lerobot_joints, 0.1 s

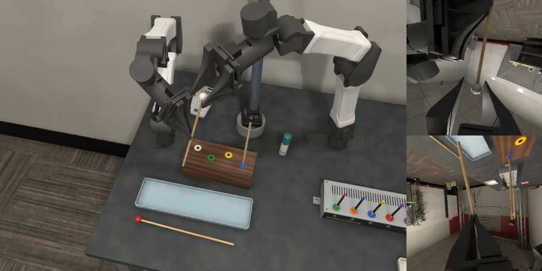R joints -3 -51 122 52 43 -34, 246 -202 262, 61 70 -37, -78 61 -13, 5. L joints 74 12 57 34 110 10, 249 -173 406, 58 -79 -22, 79 61 -10, 42. Camera 802 -154 979, -61 -1 -79, -2 100 0
{"right_j1.pos": -3.3, "right_j2.pos": -51.1, "right_j3.pos": 122.2, "right_j4.pos": 52.3, "right_j5.pos": 42.6, "right_j6.pos": -34.0, "right_grip.pos": 6, "left_j1.pos": 73.8, "left_j2.pos": 12.4, "left_j3.pos": 57.4, "left_j4.pos": 33.7, "left_j5.pos": 109.6, "left_j6.pos": 10.4, "left_grip.pos": 56}

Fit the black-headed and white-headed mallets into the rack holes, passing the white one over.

{"right_j1.pos": -3.3, "right_j2.pos": -51.2, "right_j3.pos": 122.2, "right_j4.pos": 52.3, "right_j5.pos": 42.5, "right_j6.pos": -34.0, "right_grip.pos": 0, "left_j1.pos": 73.8, "left_j2.pos": 12.5, "left_j3.pos": 57.3, "left_j4.pos": 33.5, "left_j5.pos": 110.1, "left_j6.pos": 10.0, "left_grip.pos": 10}
